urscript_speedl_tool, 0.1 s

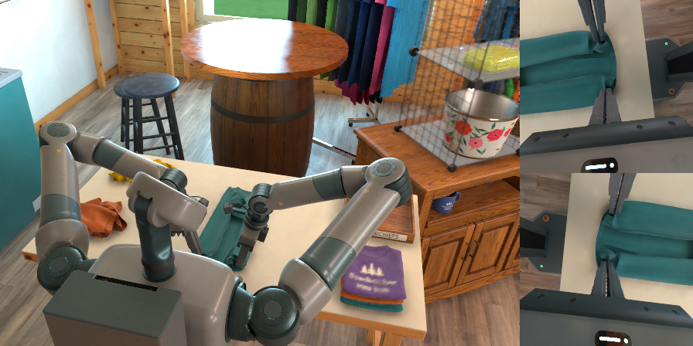R -35 1025 1061, -24 97 6, 25 0 97, 3. L -169 1024 1095, 24 97 -6, -24 0 -97, 2. Base. Camera 1045, 1 55 83, 100 -2 0

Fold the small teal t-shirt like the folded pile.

speedl(in_tool([0.021, 0.009, -0.110, 0.03, -0.04, -0.04]), a=5) # right
rq_move(251) # right
speedl(in_tool([0.021, -0.011, -0.113, 0.00, -0.02, 0.05]), a=5) # left
rq_move(252) # left
set_base([0.000, 0.000, 0.00])
